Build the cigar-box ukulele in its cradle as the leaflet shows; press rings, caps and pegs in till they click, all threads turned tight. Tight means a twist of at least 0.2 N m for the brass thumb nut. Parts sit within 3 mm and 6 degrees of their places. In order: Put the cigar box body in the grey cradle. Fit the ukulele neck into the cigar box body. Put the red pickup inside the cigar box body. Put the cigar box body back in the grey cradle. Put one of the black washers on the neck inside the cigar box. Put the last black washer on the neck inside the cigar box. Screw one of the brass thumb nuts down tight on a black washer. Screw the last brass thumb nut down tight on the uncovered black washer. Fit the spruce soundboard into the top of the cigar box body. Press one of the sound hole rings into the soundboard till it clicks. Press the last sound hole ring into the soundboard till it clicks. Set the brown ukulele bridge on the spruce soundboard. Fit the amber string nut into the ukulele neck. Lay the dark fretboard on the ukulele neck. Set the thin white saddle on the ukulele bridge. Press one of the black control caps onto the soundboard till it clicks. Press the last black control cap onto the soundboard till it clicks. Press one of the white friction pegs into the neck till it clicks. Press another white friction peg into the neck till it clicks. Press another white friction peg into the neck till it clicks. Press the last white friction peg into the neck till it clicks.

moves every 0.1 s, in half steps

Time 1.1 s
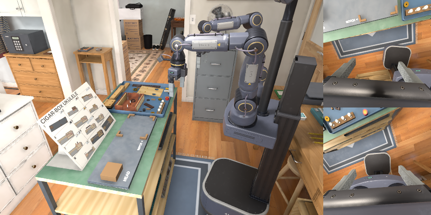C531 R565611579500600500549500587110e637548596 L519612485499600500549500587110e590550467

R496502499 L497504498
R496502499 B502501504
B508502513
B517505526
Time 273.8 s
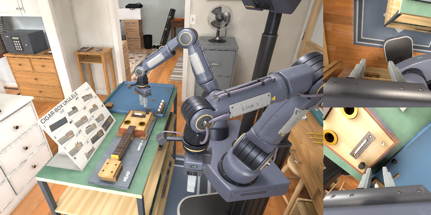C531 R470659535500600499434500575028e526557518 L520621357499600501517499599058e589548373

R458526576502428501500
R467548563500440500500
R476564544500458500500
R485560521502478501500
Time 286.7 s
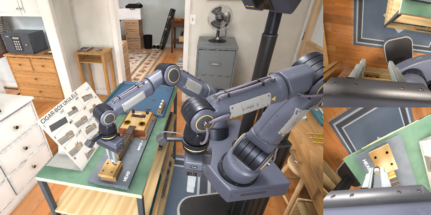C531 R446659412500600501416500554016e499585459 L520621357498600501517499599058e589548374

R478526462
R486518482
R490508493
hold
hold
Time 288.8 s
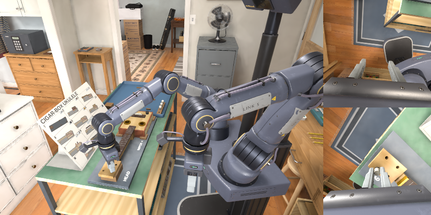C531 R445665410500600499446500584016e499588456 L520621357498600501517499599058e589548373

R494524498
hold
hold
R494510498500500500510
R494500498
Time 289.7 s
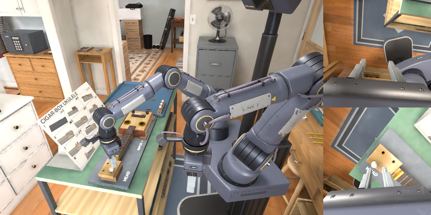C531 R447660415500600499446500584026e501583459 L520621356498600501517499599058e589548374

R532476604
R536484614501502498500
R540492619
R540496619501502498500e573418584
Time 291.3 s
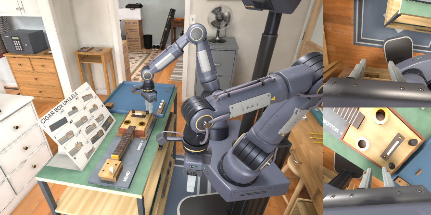C531 R482657515500600499451501587026e536551515 L520621357498600501517499599058e589548373

R541510618
R540514619501502498500
R542520621
R538524616502502501500
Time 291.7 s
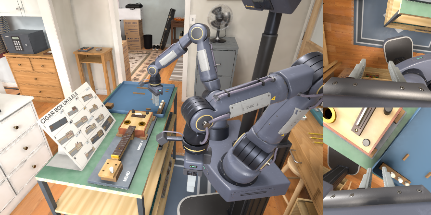C531 R492660543500600499452501588026e541552521 L520621357498600501517499599058e589548373

R537532607502504501500
R530540593
R519542563
R507536532
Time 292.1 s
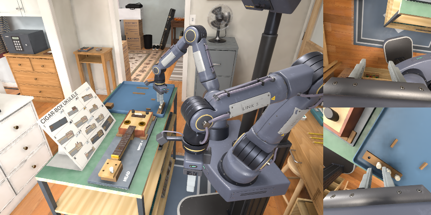C531 R497667556500600499453501588026e537554524 L520621357498600501517499599058e589548373

R501522513 L497502498
hold
hold
R497502500
hold
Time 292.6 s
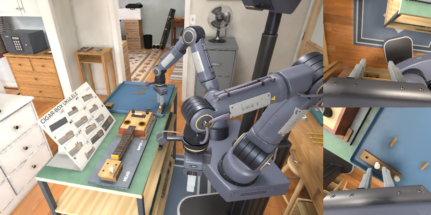C531 R497669557500600500453500588026e535555525 L520621357498600501517499599058e589548373

R497514500
R497532500
R497542500
R497542500
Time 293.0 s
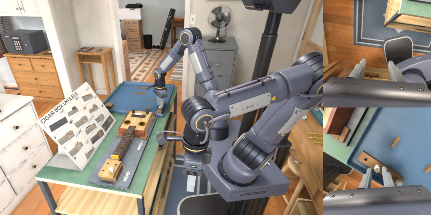C531 R497676557500600500453500588026e529558526 L520621357498600501517499599058e589548373

R497530500
R497516500
hold
hold
R497502500501500498474
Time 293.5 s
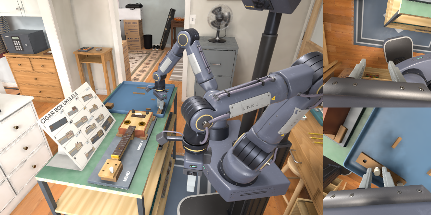C531 R497678557500600500453500588026e528559527 L520621357498600501517499599058e589548373

hold
hold
hold
hold
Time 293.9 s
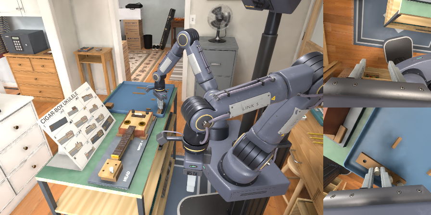C531 R497678557500600500453500588016e528559526 L520621357498600501517499599058e589548373

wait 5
R500504500
hold
hold
hold
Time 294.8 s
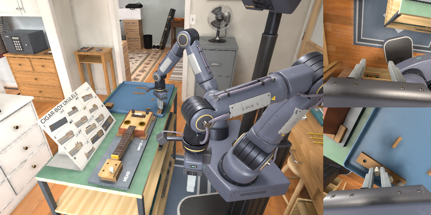C531 R497678557500600500453500588016e528559526 L520621357498600501517499599058e589548373

R500482500
R498458499
R494428491
R486412475
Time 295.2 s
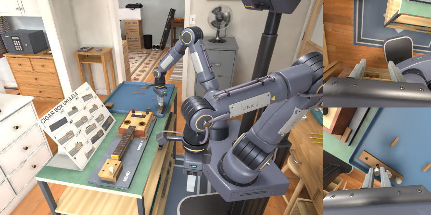C531 R497669556500600500453500588016e535555525 L520621357498600501517499599058e589548373

R470424439
R454448406
R443468383
R442482378
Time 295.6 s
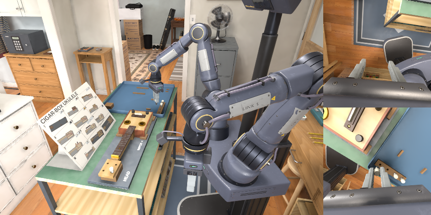C531 R489656539500600501453500588016e542551521 L520621357498600501517499599058e589548373

R444492379
R442496378499502502500
R439498378e499492474
R441500379
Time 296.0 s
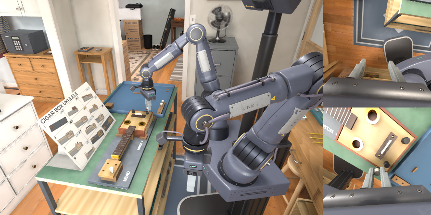C531 R478655513500600501454499589016e535551514 L520621357498600501517499599058e589548373

R441500379
R443502381
R444502382
R442502378
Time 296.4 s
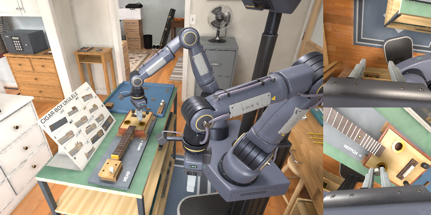C531 R468655487500600500454500589016e524554503 L520621357498600501517499599058e589548373

R443500381
R445502387
R446502390
R446504390
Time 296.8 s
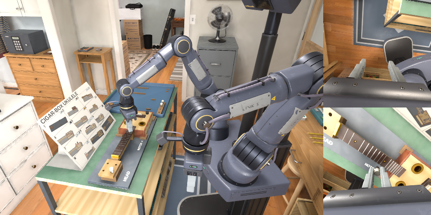C531 R457655463500600500454500589016e513560489 L520621357498600501517499599058e589548374

R447504391500502500500
R448506397
R450506401
R452508402
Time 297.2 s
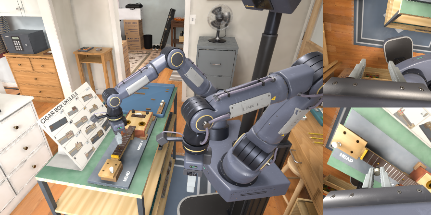C531 R448655441500600501455500589016e505570475 L520621357498600501517499599058e589548374

R452508402
R453510408
R452512412
R454516420
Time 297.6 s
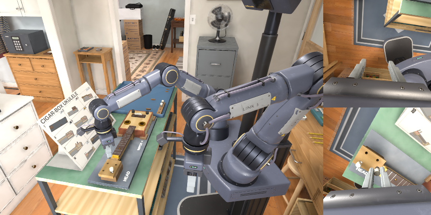C531 R440657421500600501455499589016e498585461 L520621357498600501517499599058e589548374

R461522438
R470524459498500503500
R479516478
hold
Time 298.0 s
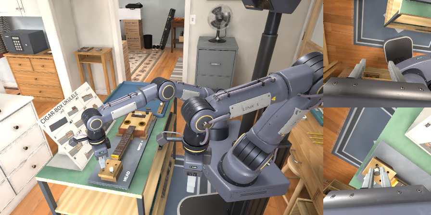C531 R436661412499600500455500589016e495596455 L520621357498600501517499599058e589548374

hold
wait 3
R488502499
hold
hold
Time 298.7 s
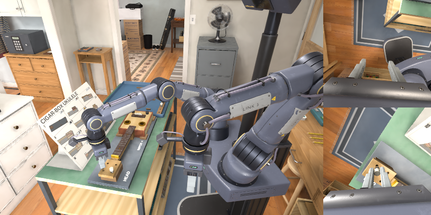C531 R435661412499600500455500589016e495596455 L520621357498600501517499599058e589548374

hold
R491502496
R491506496
R491510496
R490510497
R490508497500508497500
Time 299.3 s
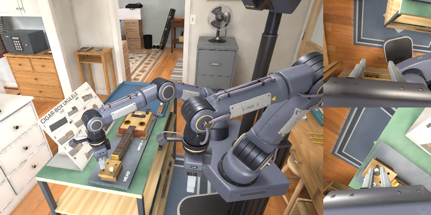C531 R435663412499600500455500589016e495597455 L520621357498600501517499599058e589548374

R490508497500524497500
R490508497500534500500
R491506496500538500500
R491506496500538500500
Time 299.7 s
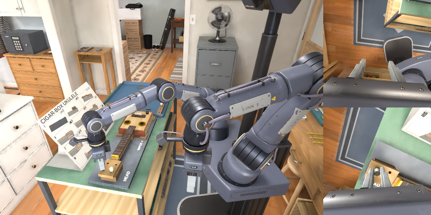C531 R435664412500600500475500597016e495597454 L520621357498600501517499599058e589548374

R490506497500538500500
R490508497500530500500
R490512497
R490516497
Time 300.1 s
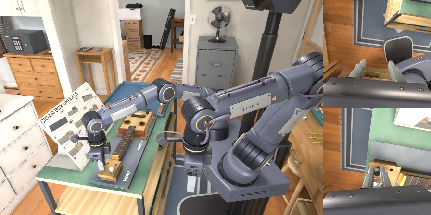C531 R435665412499600499495500600016e495597454 L520621357498600501517499599058e589548374

R490520497501500498500
R490520497
R490524497
R490524497
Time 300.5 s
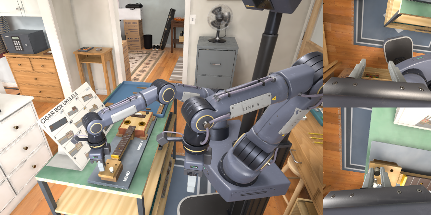C531 R435666412500600500495500600016e495598453 L520621357498600501517499599058e589547373

hold
hold
R491510496500500500510
R491500496
R490484497
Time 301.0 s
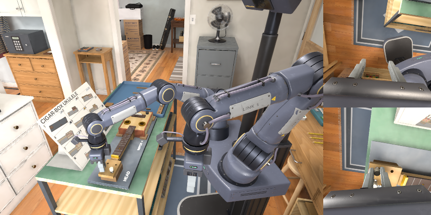C531 R435667412500600500496500600016e495598454 L520622357498600501517499599058e589548373

R495466504
R509460536
R525466572501500498500e556364552
R538476601e566358569
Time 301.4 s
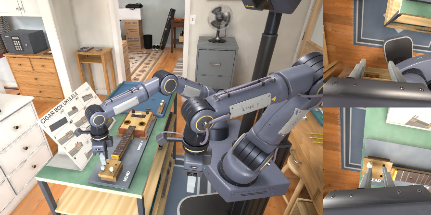C531 R438659420500600500496500600026e498586459 L520621357498600501517499599058e589547374

R544486610
R545492616501502498500
R547496617
R548498618501502498500
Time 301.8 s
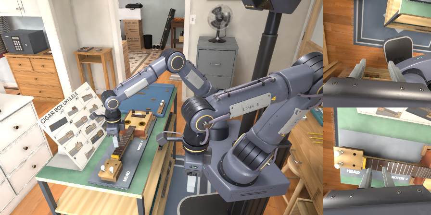C531 R448656444500600500497500600026e507568474 L520621357498600501517499599058e589548374

R547500617501502498500
R545500616
R547500617501502498500
R545500613501502498500
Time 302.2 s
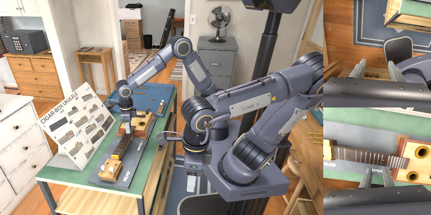C531 R458656468500600500498500600026e516559489 L520621357498600501517499599058e589548374

R546502619
R547502617501502498500
R545502616
R545502616501502498500
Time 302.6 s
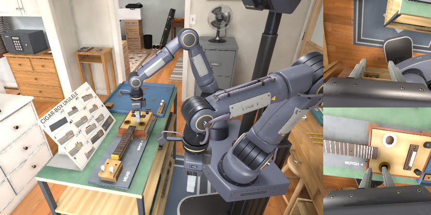C531 R469656493500600500499500600026e525553503 L520621357498600501517499599058e589548373

R545504616
R547504617500502500500
R546504619
R544506617501504498500
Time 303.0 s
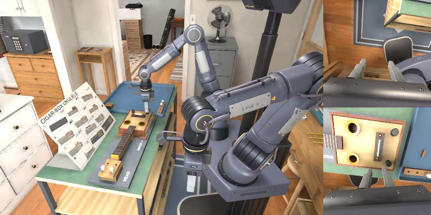C531 R479656517500600499500501600026e534551514 L520621357498600501517499599058e589548373

R544510615
R544512615
R547514617500502500500
R545516613
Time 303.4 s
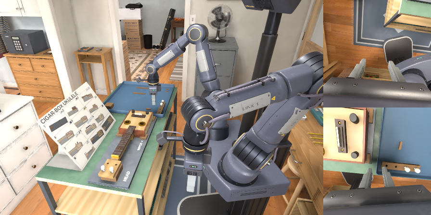C531 R489658541500600499502501600026e539552519 L520621357498600501517499599058e589548373

R545522613503502500500
R541532605503502500500
R535538589
R523540561501502498500
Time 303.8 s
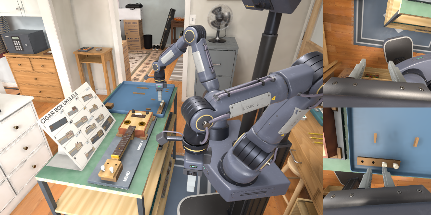C531 R497664563500600499503501600026e535555524 L520621357498600501517499599058e589548373

R510534531
R503522512
hold
R497502500
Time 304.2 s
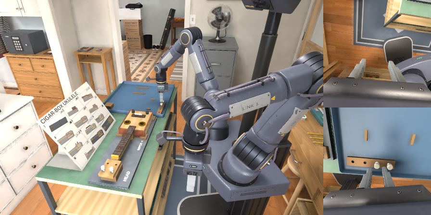C531 R499669567501600500504500600026e532557526 L520621357498600501517499599058e589548373

hold
R497506500
R497522500
R496538499
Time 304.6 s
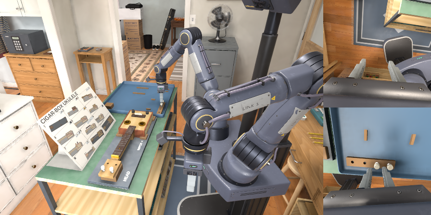C531 R499670567501600500504500600026e531558526 L520621357498600501517499599058e589548373

R496544499500500500500
R497538500
R499524502
hold
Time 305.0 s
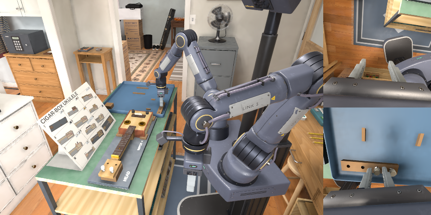C531 R499678567501600500504500600026e526561528 L520621357498600501517499599058e589548373

hold
R497502500500500500474
hold
hold
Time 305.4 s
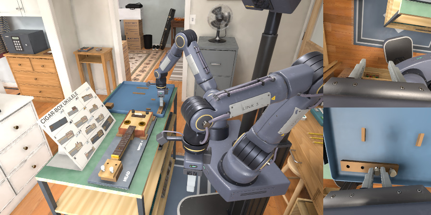C531 R499678567500600500504500600016e526561528 L520621357498600501517499599058e589548373

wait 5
R498502499
hold
hold
hold
R498484499
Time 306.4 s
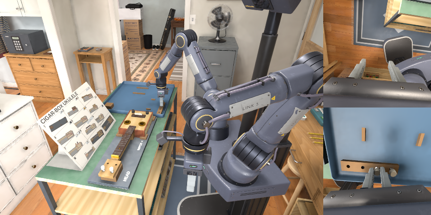C531 R499677567500600500504500600016e526561528 L520621357498600501517499599058e589548373

R496462495
R489440475
R479428450
R470436422
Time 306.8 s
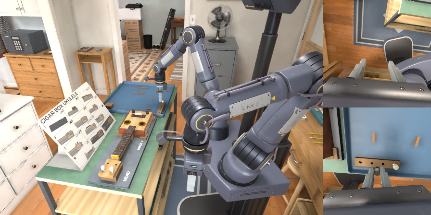C531 R496664560500600500504500600016e534555524 L520621357498600501517499599058e589548373

R462450402
R457468391
R455476387
R452482382
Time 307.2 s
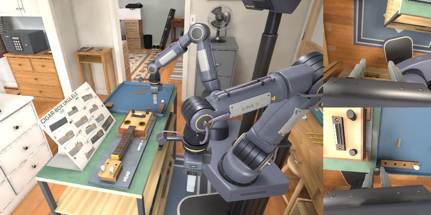C531 R488657536500600500504500600016e541551519 L520621357498600501517499599058e589548373

R452486385
R453492383e524488483
R455494384
R452496382
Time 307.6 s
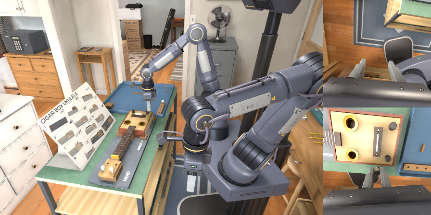C531 R480655511500600500504500600016e536550512 L520621357498600501517499599058e589548373

R452498382500502500500
R453500383
R452500382
R452500382499500502500
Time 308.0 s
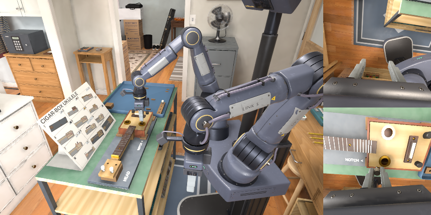C531 R471654486501600501505499600016e527552502 L520621357498600501517499599058e589548373

R453502383
R453502383
R452502382
R453502383
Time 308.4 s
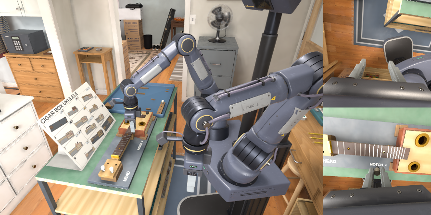C531 R462654461500600500505500600016e519557489 L520621357498600501517499599058e589548374

R454502389
R456504393
R457504398
R458506401
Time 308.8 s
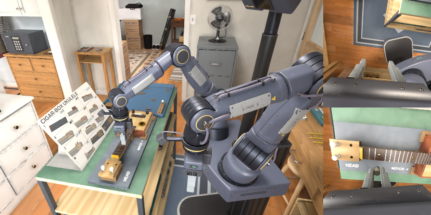C531 R454655439500600500504500600016e511565475 L520621357498600501517499599058e589548374

R461508406
R463512414
R467518422
R476528451
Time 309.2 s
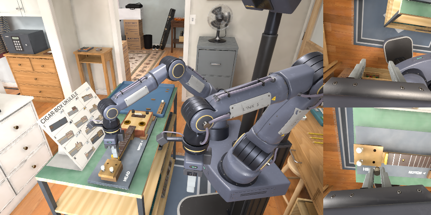C531 R449657421500600500504500600016e505575462 L520621357498600501517499599058e589548374

R488532479
R491524496499502502500
hold
hold
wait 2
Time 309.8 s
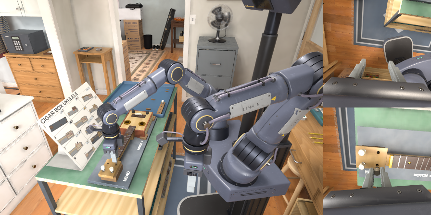C531 R448661420500600500505500600016e504578460 L520621357498600501517499599058e589548374

hold
R493502500
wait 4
R494506498
R494510498
R493512500
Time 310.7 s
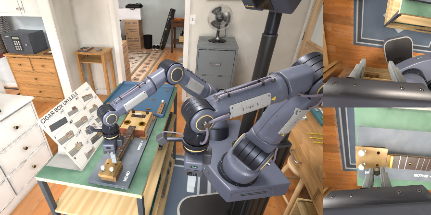C531 R448662420500600500505500600016e504579460 L520621357498600501517499599058e589548374

R494510501498508499500
R494508501498522499500
R493508500500534500500
R494508498501538498500
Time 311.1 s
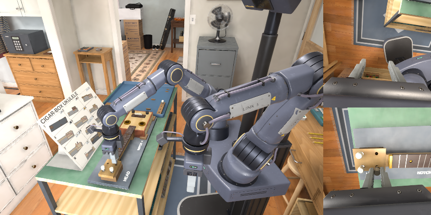C531 R448663420500600500523500597016e504579459 L520621357498600501517499599058e589548374

R494508498501538498500
R494508498500538500500
R496510499500530500500
R496512499500516500500
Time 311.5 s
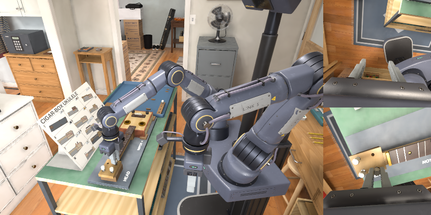C531 R448664420500600500544500590016e504580458 L520621357498600501517499599058e589548374

R496516499
R496518499
R496520499
R496522499
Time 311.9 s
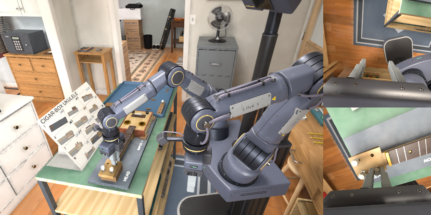C531 R448665420500600500546500589016e504580457 L520621357498600501517499599058e589548374

R496524499
hold
R496504499500500500500 L495502504500500500500
hold
